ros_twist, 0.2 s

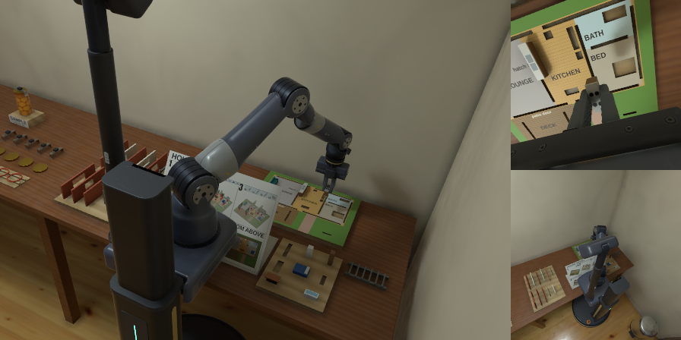R 565 -279 105, -1 0 -100, 1 -100 0, 15. Base. Camera -732 -497 1062, 76 30 -57, 42 -90 8

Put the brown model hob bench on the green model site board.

twist: {linear: {x: 0.213, y: 0.065, z: -0.033}, angular: {x: 0.00, y: 0.00, z: 0.00}}
gripper: {position: 0.000}
cmd_vel: {linear: {x: 0.000, y: 0.000}, angular: {z: 0.00}}
